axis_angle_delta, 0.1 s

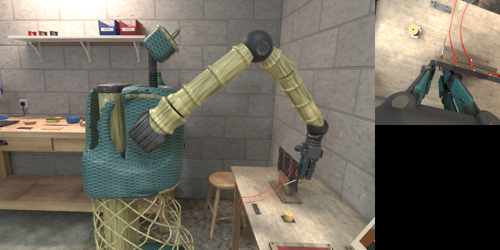R 766 -65 863, -14 0 -99, 1 100 0, 18. Base. Camera 260 -1123 1326, -4 98 -22, 100 4 0

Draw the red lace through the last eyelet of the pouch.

position: 0.4 0.0 4.2; rotation: 0.12 0.99 0.11 0.3; gripper: 1.8
